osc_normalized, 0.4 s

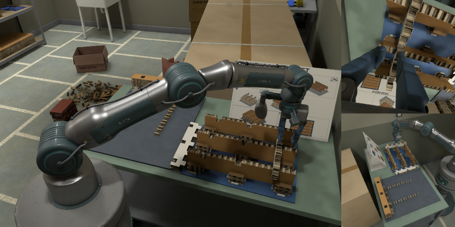R 374 -677 154, 0 0 -100, 16 99 0, 31. Base. Camera -500 -481 872, 79 20 -58, 22 -98 -5

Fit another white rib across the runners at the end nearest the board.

[0.020, -0.010, -0.074, 0.000, 0.000, 0.000, 0.32, 0.000, 0.000, 0.000]
